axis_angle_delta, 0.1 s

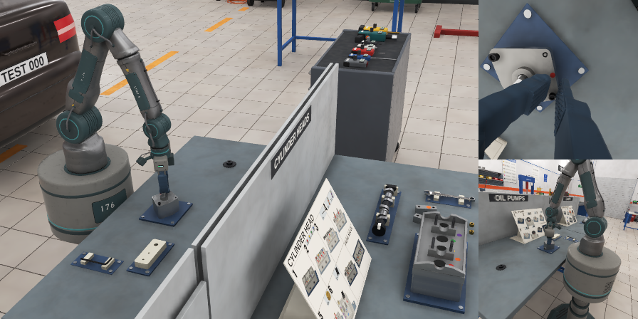R 327 134 73, -1 0 -100, -80 61 1, 13. Base. Camera 1766 -834 1076, -65 60 -46, 70 72 -4

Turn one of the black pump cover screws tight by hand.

position: 1.6 1.3 0.0; rotation: -0.29 -0.88 -0.37 0.4
base: 0.0 0.0 0.0
